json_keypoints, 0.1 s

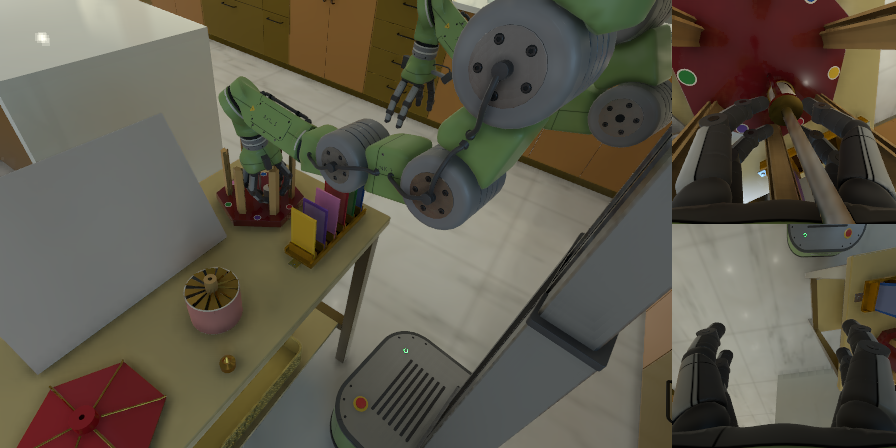R 434 -259 1009, 0 0 -100, 0 100 0, 126, tips 18 -74 147, 18 74 147, -18 74 147, -18 -74 147. L 556 126 864, -9 -19 -98, -26 -94 21, 35, tips 18 26 147, 18 -25 147, -18 -20 146, -18 20 145. Base. Camera -18 605 1480, 43 -58 -69, -74 -67 10
{"right": {"points": [433.9, -259.4, 1129.4, 433.6, -332.5, 1009.4, 433.6, -186.4, 1009.4], "thumb": [18.4, -73.8, 146.7], "index": [18.4, 73.7, 146.7], "middle": [-18.4, 73.7, 146.7], "ring": [-18.4, -73.7, 146.7]}, "left": {"points": [566.9, 148.7, 981.5, 548.6, 99.6, 870.1, 563.1, 151.6, 858.4], "thumb": [18.4, 26.5, 147.1], "index": [18.4, -24.8, 146.8], "middle": [-18.4, -20.3, 145.8], "ring": [-18.4, 20.1, 145.5]}, "base": [0.0, 0.0, 0.000]}

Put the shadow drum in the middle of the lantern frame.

{"right": {"points": [433.5, -259.4, 1129.4, 433.4, -332.5, 1009.5, 433.4, -186.4, 1009.4]}, "left": {"points": [566.7, 148.2, 1013.7, 548.3, 98.9, 902.3, 562.9, 151.4, 890.6], "thumb": [18.4, 25.9, 147.0], "index": [18.4, -25.9, 146.7], "middle": [-18.4, -24.7, 146.6], "ring": [-18.4, 24.5, 146.3]}}
